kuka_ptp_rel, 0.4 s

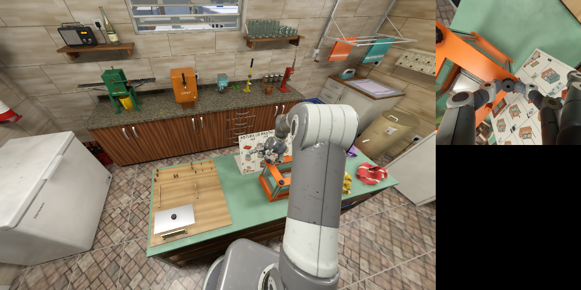R joints -15 37 -11 94 -5 58 -84, 644 78 239, 0 2 -100, 38 92 2, 20, tips 0 -23 175, 30 113 167, 0 20 177, -30 108 171. Torso joints 925. Base. Camera 16 184 936, 66 24 -72, 34 -94 0

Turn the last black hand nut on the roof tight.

PTP_REL {A1 -9.56, A2 1.66, A3 -12.72, A4 0.31, A5 8.82, A6 0.97, A7 40.48}
GRIP(5.4)
SET_index({index_x 0.0, index_y -8.7, index_z 5.4})
SET_ring({ring_x 0.0, ring_y -1.1, ring_z 0.5})
